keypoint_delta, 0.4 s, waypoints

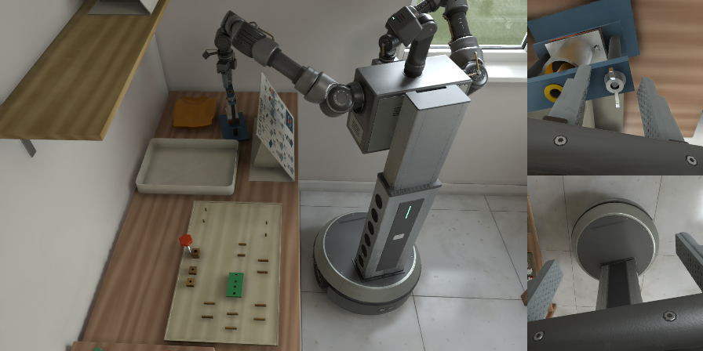R 509 1068 1555, 0 100 0, 97 0 23, 110. L -182 1039 1548, 0 100 0, 28 0 96, 46. Base. Camera 2063, -2 73 68, 100 2 0

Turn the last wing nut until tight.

R500500500 L500500500499499496501499504 B500500500
